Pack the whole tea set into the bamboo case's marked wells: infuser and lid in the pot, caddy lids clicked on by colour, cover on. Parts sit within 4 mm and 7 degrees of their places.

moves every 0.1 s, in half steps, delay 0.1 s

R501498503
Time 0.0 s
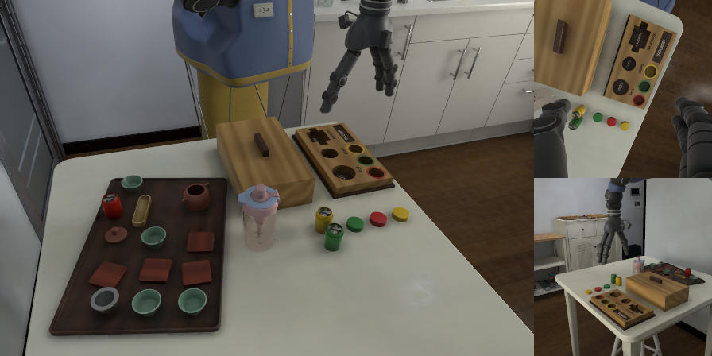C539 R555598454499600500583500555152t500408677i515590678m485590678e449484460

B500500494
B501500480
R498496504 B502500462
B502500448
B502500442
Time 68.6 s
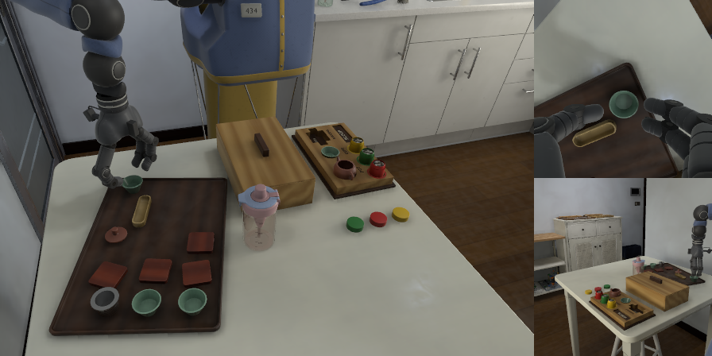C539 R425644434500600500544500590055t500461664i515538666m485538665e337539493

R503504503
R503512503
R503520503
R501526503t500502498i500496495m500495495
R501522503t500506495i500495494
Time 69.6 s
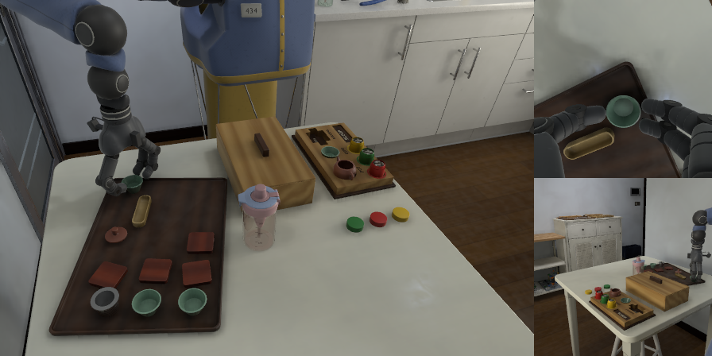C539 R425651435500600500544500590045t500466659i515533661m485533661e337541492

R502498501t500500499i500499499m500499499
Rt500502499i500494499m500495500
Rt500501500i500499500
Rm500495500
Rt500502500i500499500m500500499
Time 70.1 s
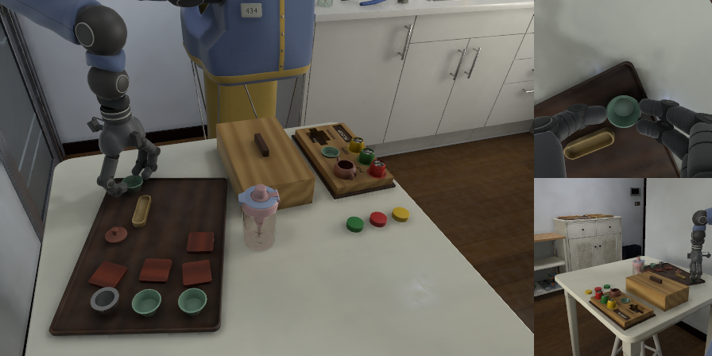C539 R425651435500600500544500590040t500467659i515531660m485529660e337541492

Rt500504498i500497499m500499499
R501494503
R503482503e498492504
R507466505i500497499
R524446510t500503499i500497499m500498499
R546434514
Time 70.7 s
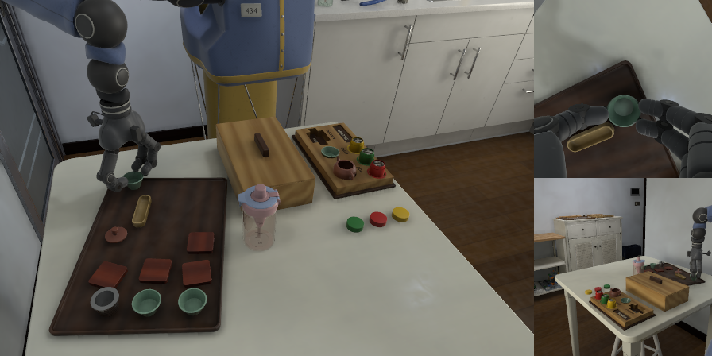C539 R428643436500600500544500590038t500469658i515530660m485529660e338538492

R570434520m500497499e538456475
R586444526t500504499i500496499e551452465
R596454530e554454462
R598460531t500505499m500496499e560456459
R598466531e566458460
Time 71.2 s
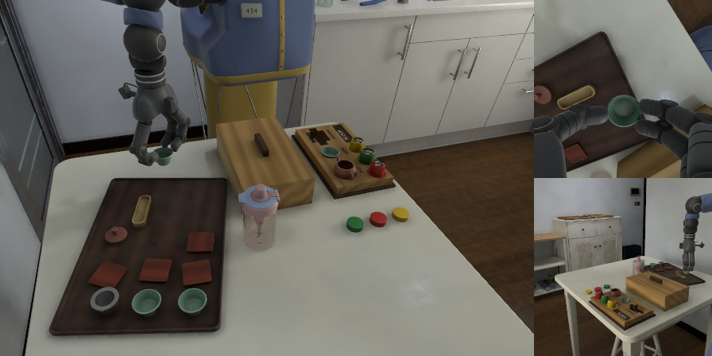C539 R452630442499600499544501590037t500469659i515530660m485529660e352524483

R601472533i500495499e568460461
R601476533e572466460
R602476531e574468461
R604478531e576470462
R603480533e580472463
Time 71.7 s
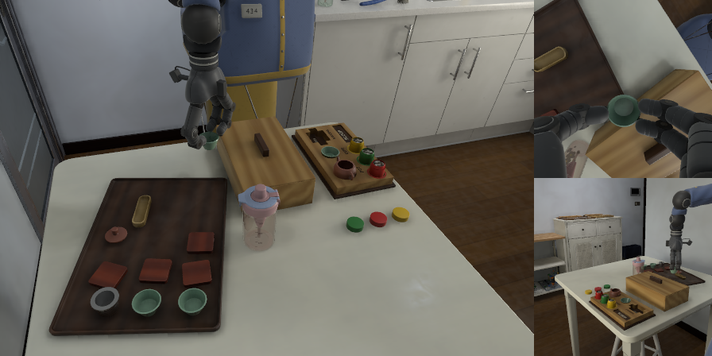C539 R476625449499600499544501590037t500469659i515530660m485529660e374513472

R603482533e581476466
R602484531e582478469
R604486531e586480470
R603488533e589484472
R603490533501500498500e590488474
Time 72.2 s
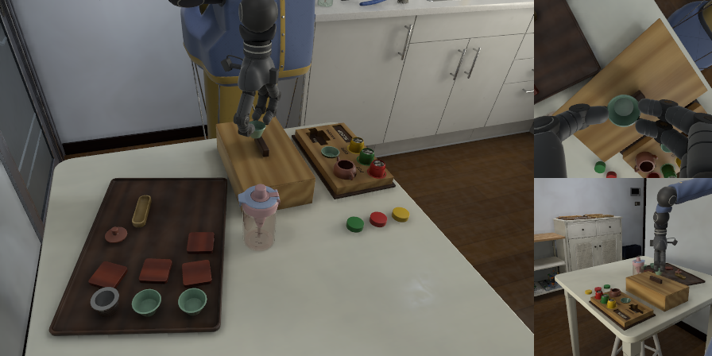C539 R506621458499600500544501590037t500469659i515529660m485529660e400505463

R604492531e591490477
R603496533e594492480
R603500533501500498500e596498481
R601508533e596504481
R599518532e597510483
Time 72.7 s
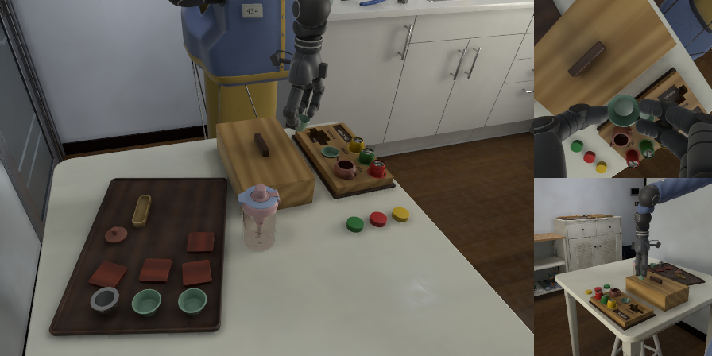C539 R534622466500600500544500590037t500469659i515529660m485529660e428502458

R591536531
R578550525
R553558517
R530558510
R510548506e517532485
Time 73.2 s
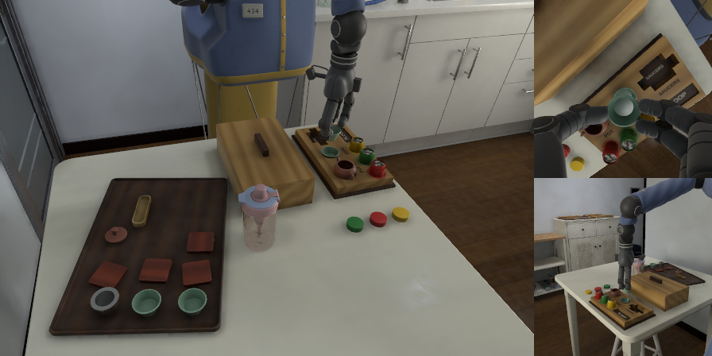C539 R549637471500600500544500590037t500469659i515529660m485529660e449510454

R502532505e506520491
R499512502
hold
hold
R501498503
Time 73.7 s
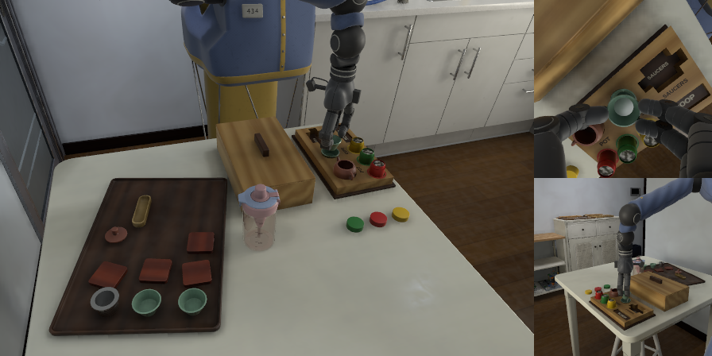C539 R549640471500600500544500590037t500469659i515529660m485529660e450512453

hold
R502502501
R501508498
R500512500
R501512503
R501510503
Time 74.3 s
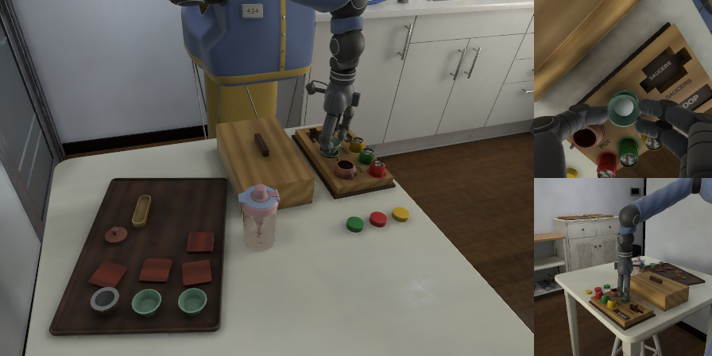C539 R549642471500600500544500590037t500469659i515529660m485529660e450514452

R501510503
R501512503
R501514503
R502512501
R502508501
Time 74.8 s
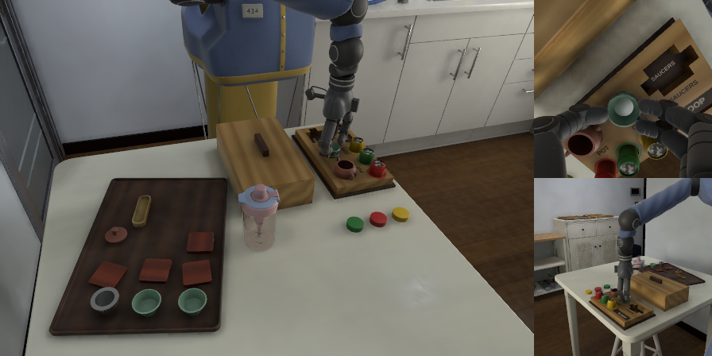C539 R549646471500600500544500590037t500469659i515529660m485529660e451517451

R499504502
hold
hold
R501500503
Rt500504499i500497499m500497499
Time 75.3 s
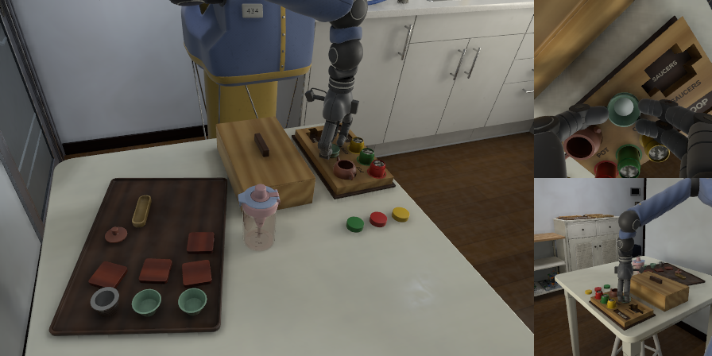C539 R549647471500600500544500590037t500469659i515529660m485529660e451517451

Rt500501500i500499500m500499500
Rt500499500i500501500m500501500
Rt500498500i500502500m500502500
Rt500496500i500504500m500504500
Rt500495500i500505500m500505500
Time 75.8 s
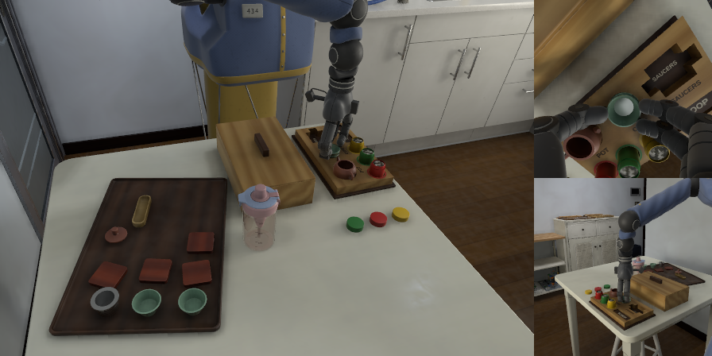C539 R549647471500600500544500590041t500467659i515531660m485530660e451518451

hold
Rt500498500i500502500
R501494503
R500480500
R497462497t500499503i500503505m500504505
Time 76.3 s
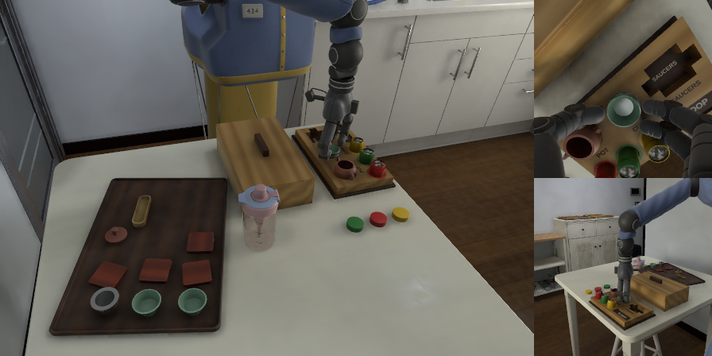C539 R549645470500600500544500590048t500464659i515535661m485534660e451517451

R491440485t500497505e473464513
R482422471e460454518
R468420450e445458519
R457430435e436470515
R450444421e436478513
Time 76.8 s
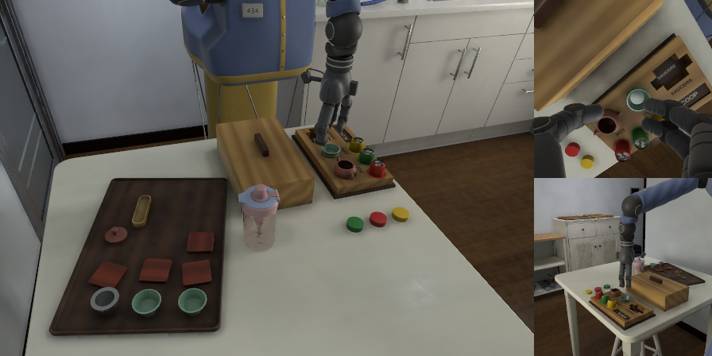C539 R540626458501600500544500590054t500461664i515538665m485538665e438506455

R446454415
R445462413
R443470412
R442476409e458496509
R442480409e462496508
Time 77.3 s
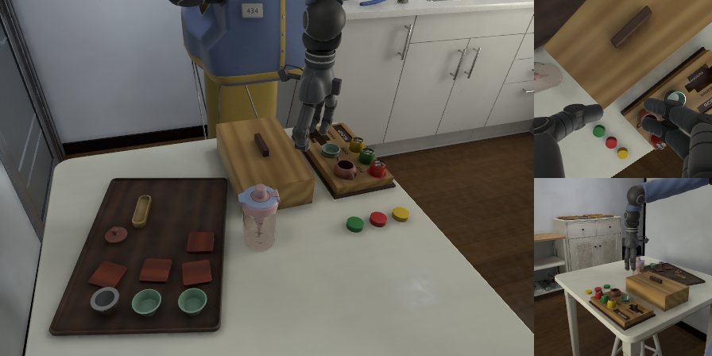C539 R527619436501600501544499590054t500461664i515538665m485538665e423504458

R442482409e467500506
R441484411
R439486411
R442488409
R441490407e490506498
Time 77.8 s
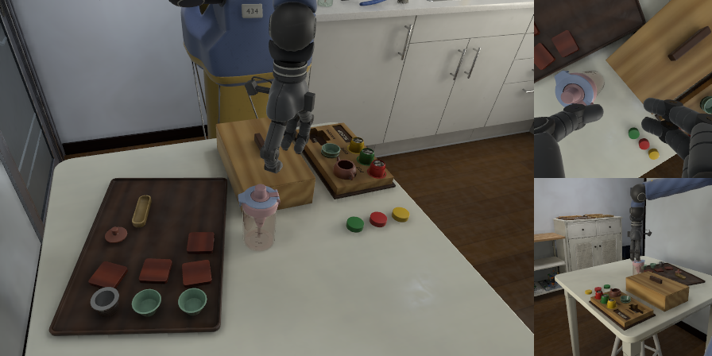C539 R510615411501600501544499590054t500461664i515538665m485538665e415505459

R442492409e496504498
R442492409
R442496409
R442500409
R442504409
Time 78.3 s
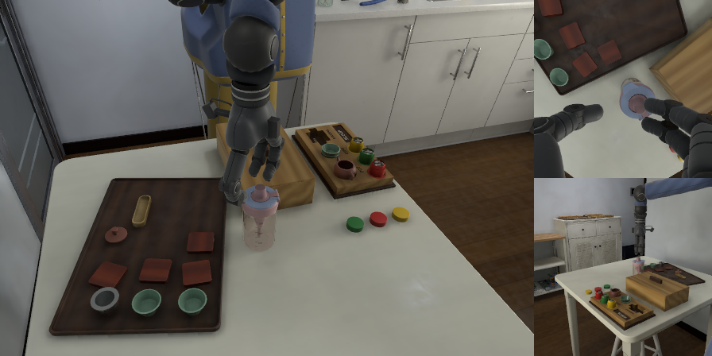C539 R493615383501600501544498590054t500461664i515538665m485538665e414507458

R442510409e524520484
R443520412e531522482
R446532415e531536476
R448548421
R456568433
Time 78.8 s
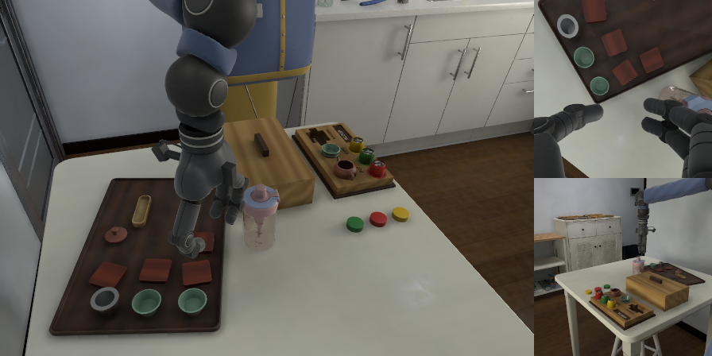C539 R479622362501600501544498590054t500461664i515538665m485538665e420514454

R467580448
R480580468
R489572485e503566477
R497552497e499556482
R500534500497500501500e501542487
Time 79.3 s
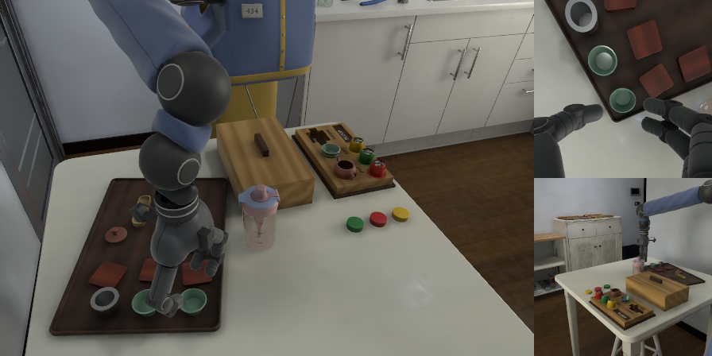C539 R473642353500600501544499590054t500461664i515538665m485538665e422528448

R503514503e505520493
Re507514494
R503496503
hold
hold
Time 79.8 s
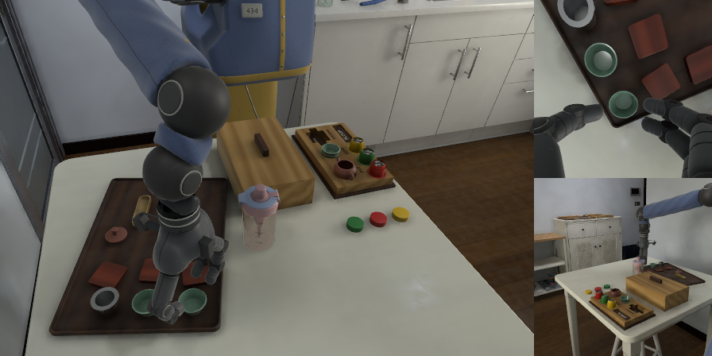C539 R473644353500600500544500590054t500461664i515538665m485538665e421530448

R501504503
R503512503
R503522503
R504526502t500503497i500496494m500495495
R503522503t500506495i500495495
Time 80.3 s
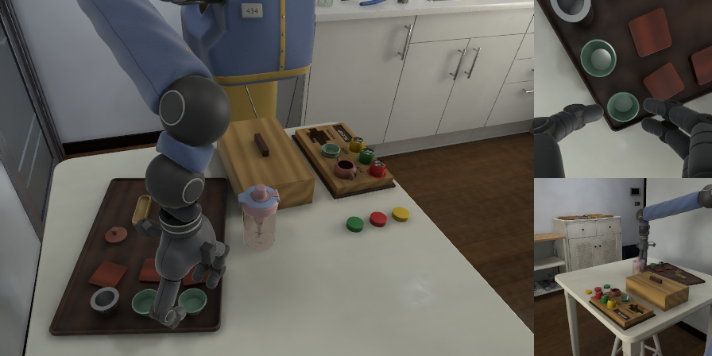C539 R474650353500600500544500590050t500462662i515535662m485535663e421533447

R503512503m500495496
R501502503t500499500i500501501m500501501
Rt500501500i500499500m500499500
Rt500503499i500497499m500497499
Rt500505498i500496498
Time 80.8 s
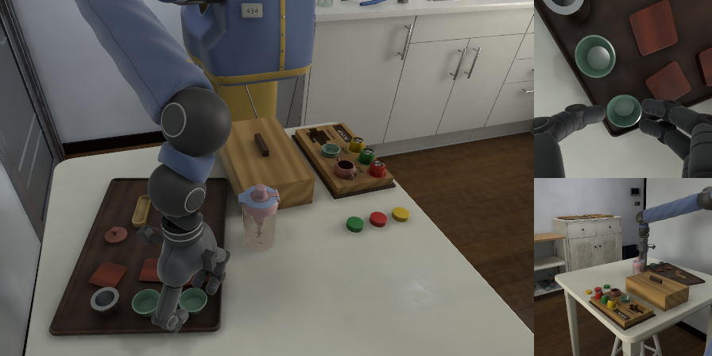C539 R474651353500600500544500590043t500467659i515533661m485532660e421534446

Rt500504497i500496498m500496498
Rt500505498i500494498m500495499
R500494504
R500482504t500503500i500496499m500498500
R500464504
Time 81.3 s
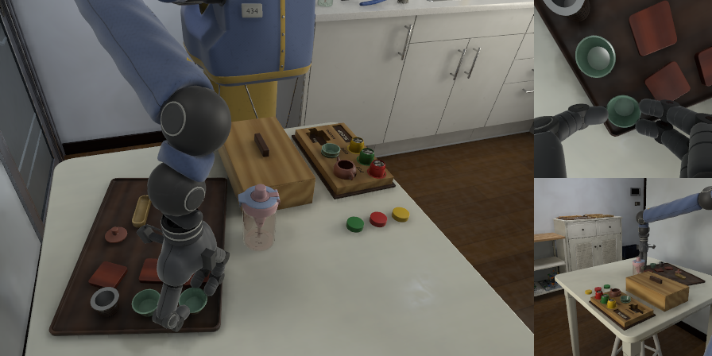C539 R474650353500600500544500590038t500469658i515530660m485529659e421534447

R504436506
R510414513t500503499i500497500m500498500
R516402524e507450516
R522400537t500504499e503446519
R531408551m500498499e499450519
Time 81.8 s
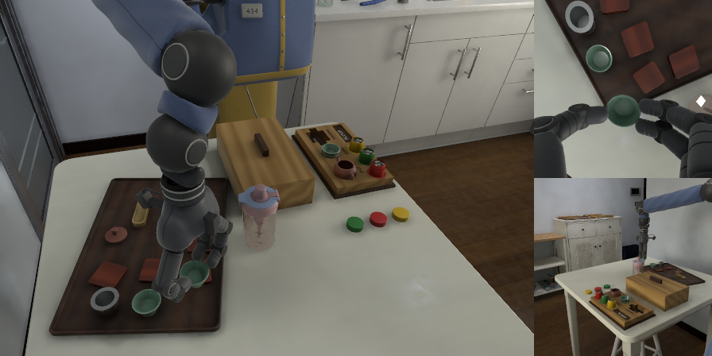C539 R477629358500600499544500590038t500469659i515530660m485528660e419521451

R539420563i500497499
R546434573t500504498i500496499
R552446579t500505498m500497499
R556462585
R558472591t500506498i500495499e498466516
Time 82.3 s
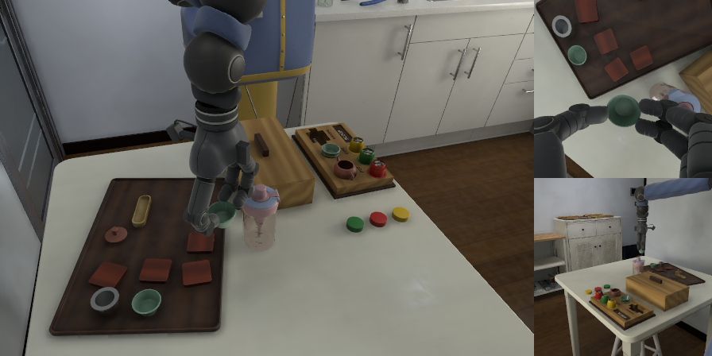C539 R489613377500600499544501590037t500469659i515530660m485528660e414510457

R559482593e505458519
R561486594e505470515
R561492594e501488507
R559498593e504496502
R559500593e507500499
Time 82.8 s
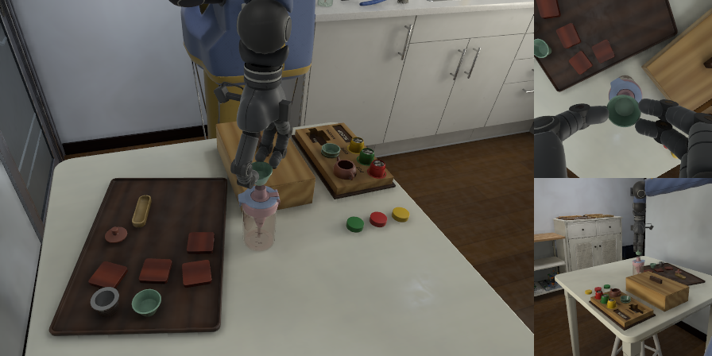C539 R506610404500600499544501590037t500469659i515530660m485528660e415502461

R561502594e510502497
R561504594e515502495
R559506593e519502495
R559506593e524502495
R559510593e529504492
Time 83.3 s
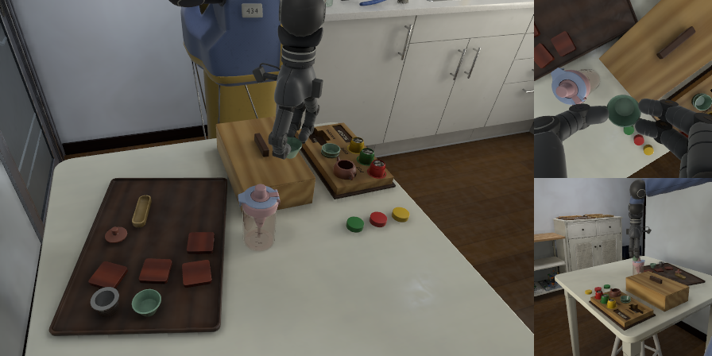C539 R521612428500600499544501590037t500469659i515530660m485528660e419500461

R559512593e532506491
R559514593e536506491
R557518592e541508489
R558520591e544510488
R556526590e548516487
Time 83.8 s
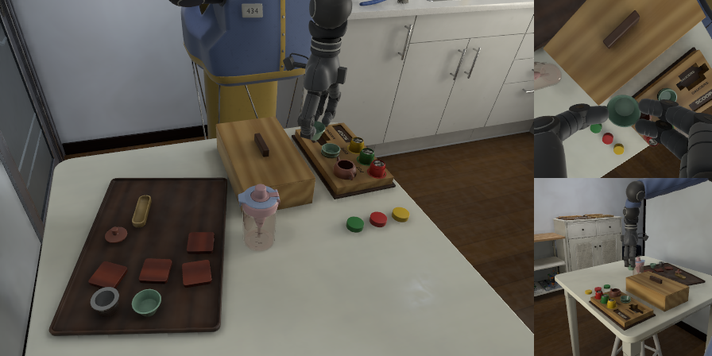C539 R535617450499600499544501590037t500469659i515530660m485528660e431500459

R555532587e553518487
R553544582e556526484
R548552573e555532481
R532558554e542538481
R521558534e529538482
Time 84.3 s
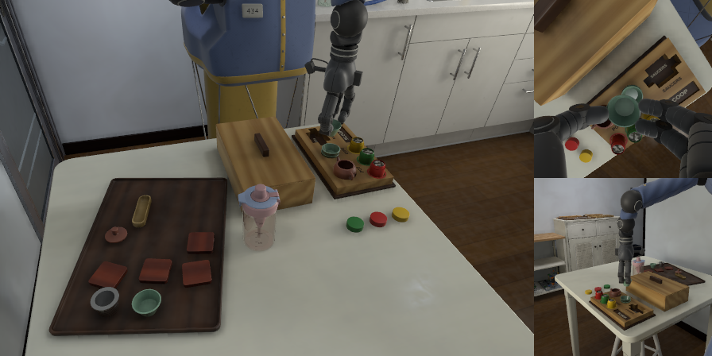C539 R547630469499600499544501590037t500469659i515530661m485528659e447506455

R510546517e515534484
R502530505t500505497e503524488
R499512502t500504498i500496499e497514492
Rm500498499e495508496
R501498503
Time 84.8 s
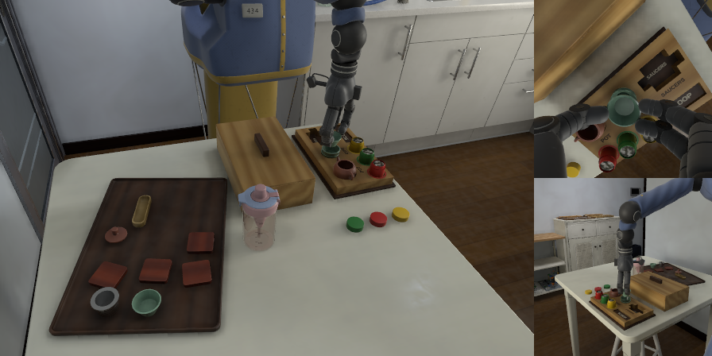C539 R549637471500600500544500590037t500469659i515530661m485528659e450511453

hold
hold
R502502501496500498500
R502506501494500500500
R502510501
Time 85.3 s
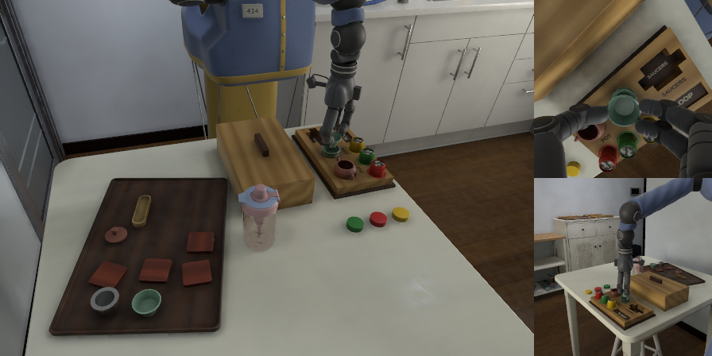C539 R549638471500600498544502590037t500469659i515530661m485528659e450511453

R502510501
R501510503
R501508503
R501512503
R501514503
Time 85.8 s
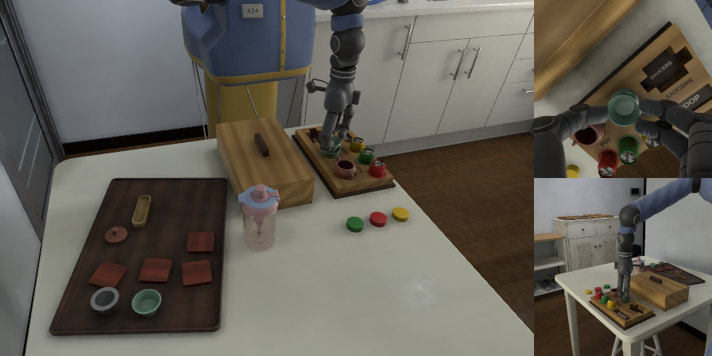C539 R549642471500600497544502590037t500469659i515530661m485528659e451513452

R501514503
R501510503
hold
hold
hold
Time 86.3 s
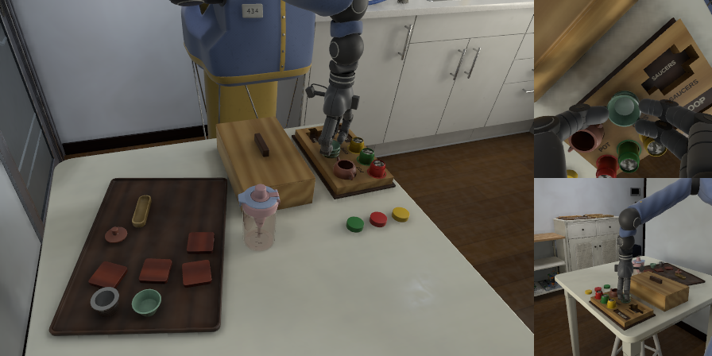C539 R549644471500600497544503590037t500469659i515530661m485528659e452515452

Rt500502499i500498499m500499500
Rt500501500i500499500m500499500
Rt500499500i500501500m500501500
Rt500497500i500503500m500503500
Rt500495500i500504500m500505500
Ri500504500m500505500
hold
Ri500501499
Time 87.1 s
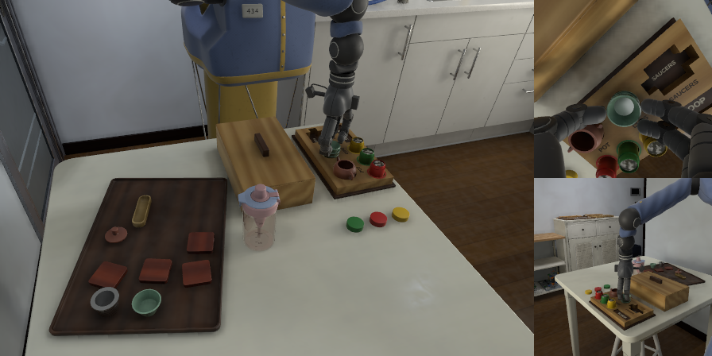C539 R549644471500600497544502590047t500464659i515535661m485533659e452515452

R499490502m500501500
R498476499m500501501e491484505
R491458490t500497505i500503505m500505506e479476509
R478442474e457472511
R462436454500502500500e436470513
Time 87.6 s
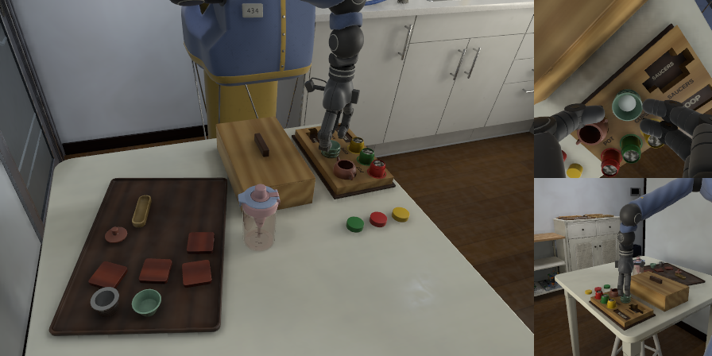C539 R546637468500600497544503590053t500462663i515538664m485538664e447510453

R448440436t500499501e426472513
R441448427500502500500e424482512
R438456423500504500500e426488511
R437462422e431492511
R437466422499504502500e438496509
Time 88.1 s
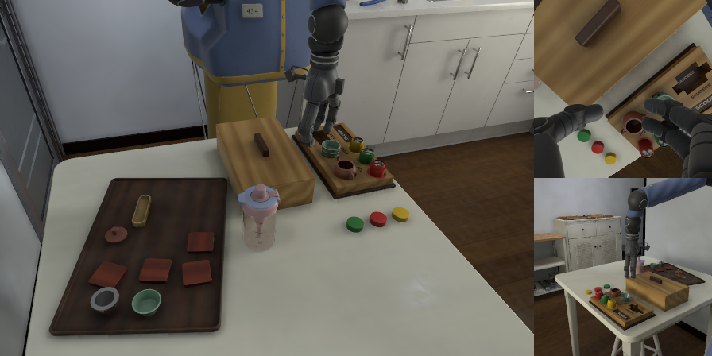C539 R531624448501600498546501589055t500461664i515538665m485539665e426504457

R435470420499504502500e442498511
R436472418499504502500e446500510
R434474419499504502500e451502510
R434478419499504502500e456502508
R434480419500504500500e460504508
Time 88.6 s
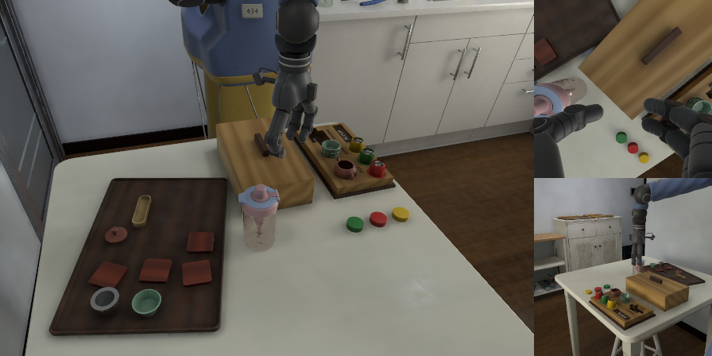C539 R511617424501600499550501587055t500461664i515538665m485539665e412504460

R434484419499504502500
R434486417499504502500
R434488417497504501500
R434492419497504501500e480508501
R432496418499504502500e489508500
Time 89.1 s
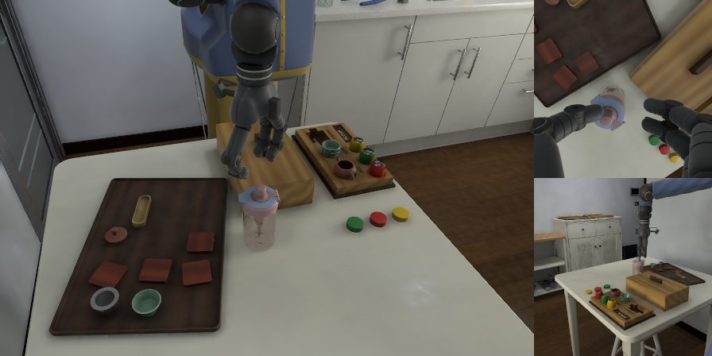C539 R495614403501600499553500585055t500461664i515538665m485539665e404506462

R434496417499504502500e493512497
R434500417497504501500e496516494
R432504418497504501500e499516491
R432508418499504502500e507520488
R434514419499504502500e513524484
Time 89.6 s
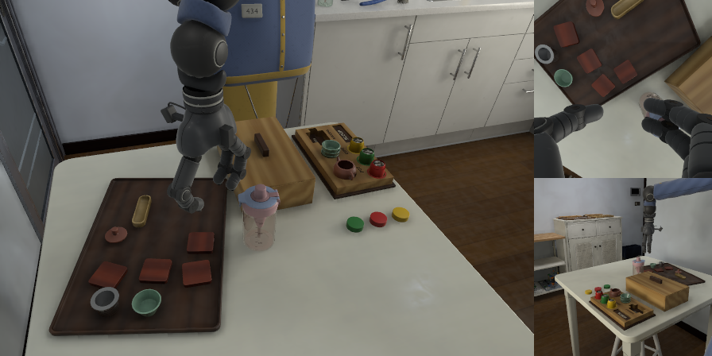C539 R476615380501600500555499583055t500461664i515538665m485539665e403509460

R435520420497504501500e516528481
R437526422497504501500
R440538426
R445552432497502501500
R452568442497502501500
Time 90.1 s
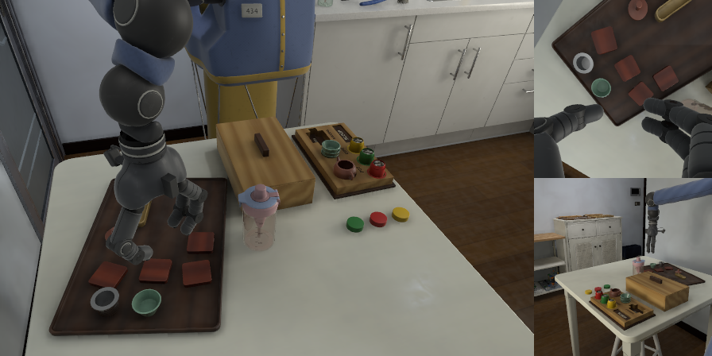C539 R458627358501600501558499581055t500461664i515538665m485539665e407517455

R466574456497502501500
R480572475
R492560488
R498542499
R503524503
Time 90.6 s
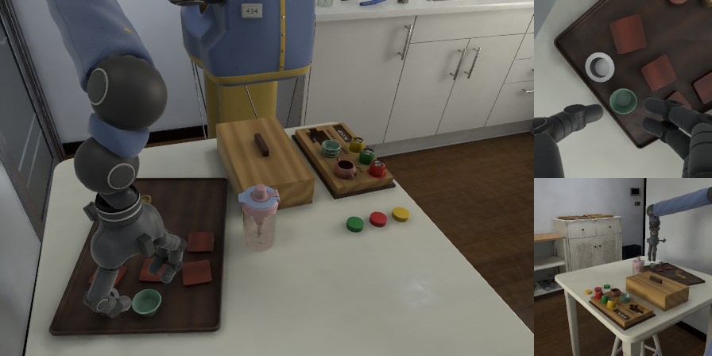C539 R453642352500600500559499581055t500461664i515538665m485539665e409529451

hold
hold
hold
hold
R501504503
R501514503
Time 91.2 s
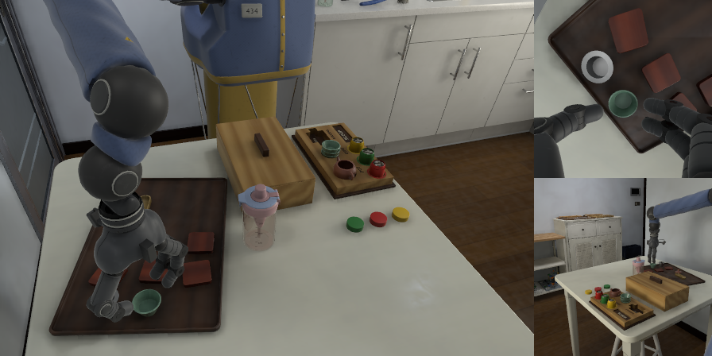C539 R454644352501600500558500581055t500461664i515538665m485539665e408530451

R501522503502500501500
R501524503t500502497i500496495m500495495
R501520503t500505495i500495495m500494495
R501512503i500495496
R501504503
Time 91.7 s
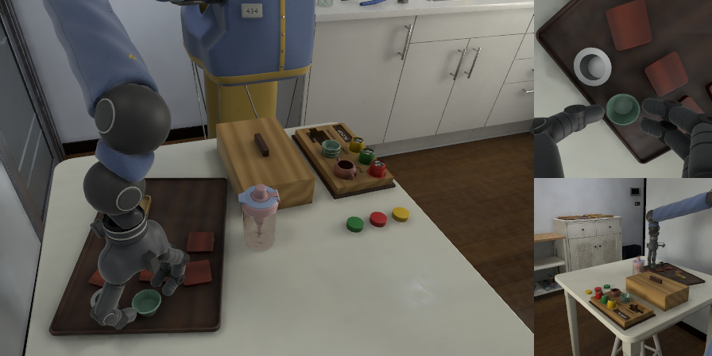C539 R454650352500600501558499581047t500464660i515534661m485534661e409533449

Rt500501499
Rm500499500
Rt500502500i500495500m500495500
Rt500503500
Rt500502500i500499500m500495500
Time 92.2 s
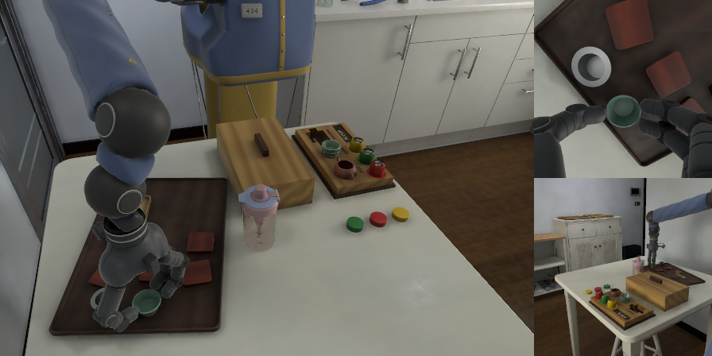C539 R454651352500600501558499581042t500466659i515531661m485531660e409533449

Rm500495500
Rt500502499i500498499m500499499
Rt500504499i500496499m500499499
R501488503m500499499
R500472504t500504499i500496499m500498499
R505446509m500498499
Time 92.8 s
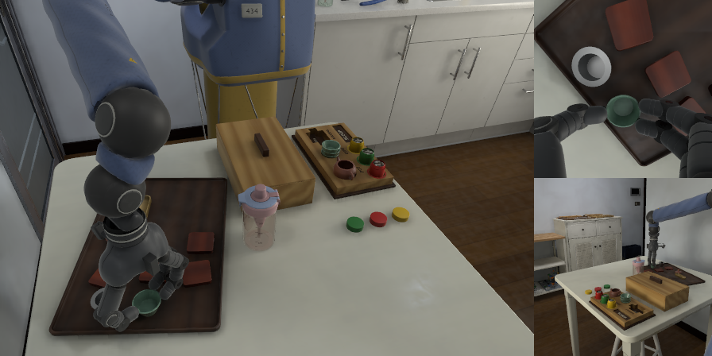C539 R454649352500600501558499581038t500468659i515529660m485528660e409532450

R511422515t500504499i500496499m500497499
R521408528500502500500
R531404541
R543408554t500504498e499450519
R550418563502502501500t500505498m500497499e499452519
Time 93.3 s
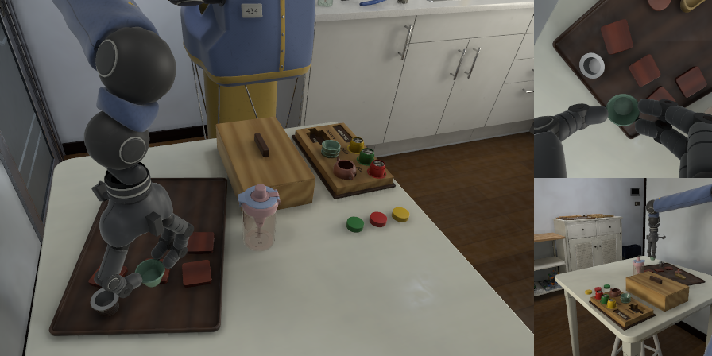C539 R460627360501600500559500581037t500468659i515529660m485528660e405519455

R556430570i500495498m500496499e498462516
R562444577502504501500e494472515
R566456583e495478513
R567466585502504501500e500478511
R570476587503504499500e509464515
